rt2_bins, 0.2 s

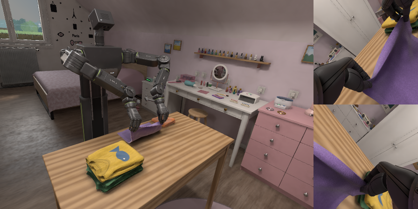R 604 -65 913, 6 -17 -98, 100 0 6, 0, tips 10 29 105, 14 42 105, 3 42 108, -11 39 102, -24 40 92. L 589 142 893, 5 -1 -100, -96 26 -5, 2, tips 11 -29 105, 14 -44 106, 4 -44 106, -11 -39 102, -23 -40 92. Base. Camera 1243 -529 1387, -67 64 -37, 66 74 8

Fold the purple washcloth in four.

0 121 128 128 130 125 130 253 128 128 128 128 128 128 128 128 128 128 128 128 128 128 128 123 129 127 127 123 128 255 128 128 128 128 128 128 128 128 128 128 128 128 128 128 128 128 128 128
